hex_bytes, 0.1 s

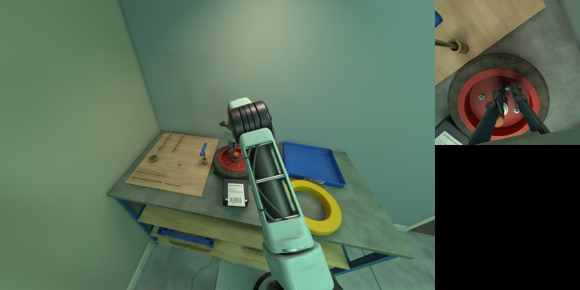R 86 606 631, 1 100 1, 49 -1 87, 18. Base. Camera 1593, 0 65 76, 100 0 0

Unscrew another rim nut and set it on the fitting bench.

8008008008087F0A99DE9800800800
